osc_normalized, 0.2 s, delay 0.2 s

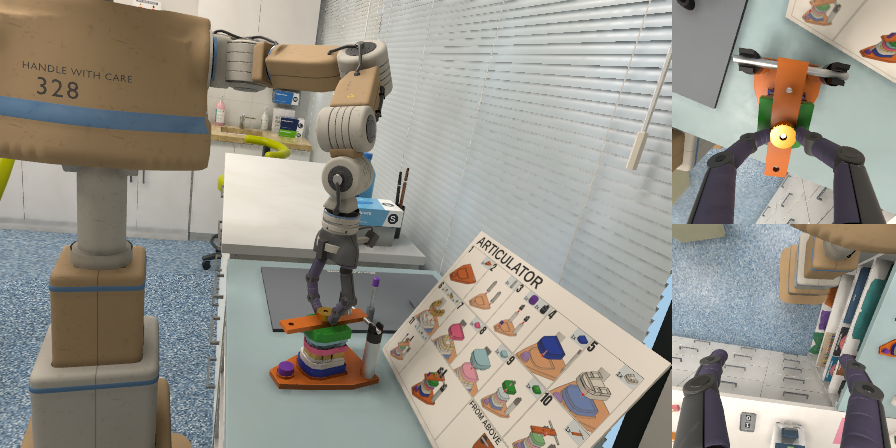R 285 -197 424, 0 0 -100, 0 100 0, 126, tips 0 -74 146, 0 74 147. L 431 383 123, 0 0 -100, 93 37 0, 23, tips 0 19 146, 0 -20 146. Base. Camera 1106 102 509, -88 36 -30, 33 93 15

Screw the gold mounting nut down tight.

[0.000, -0.002, 0.000, 0.000, 0.000, 0.000, -1.00, 0.000, 0.000, 0.000, 0.000, 0.000, 0.000, 0.001, -0.005, 0.001, 0.000, 0.000, 0.000, 0.88, 0.000, 0.033, 0.015, 0.000, -0.043, 0.025, 0.000, 0.000, 0.000]
